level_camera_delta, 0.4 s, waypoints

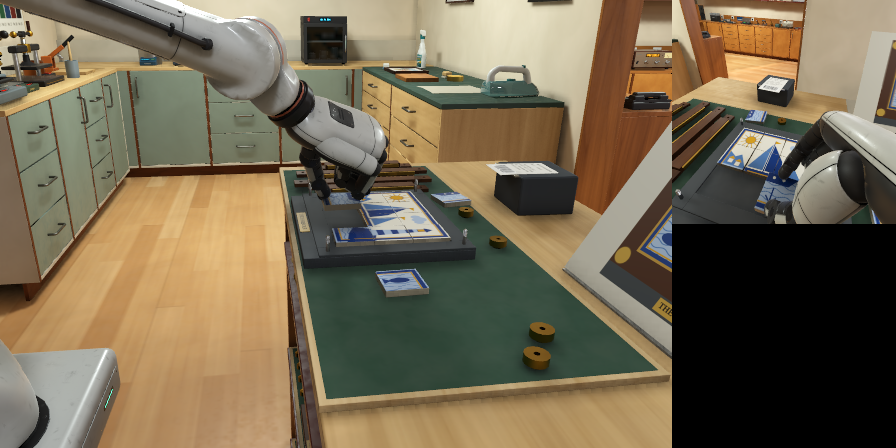R 11 254 828, -5 86 51, 99 -1 12, 18, tips 21 39 177, 21 93 178, 9 64 89, -15 62 79, -31 59 72. Base. Camera 346, 0 36 93, 100 -1 0

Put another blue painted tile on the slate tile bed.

R505522503499497508485t502521494i503480494m500500500r500500500l501500500 B500500500
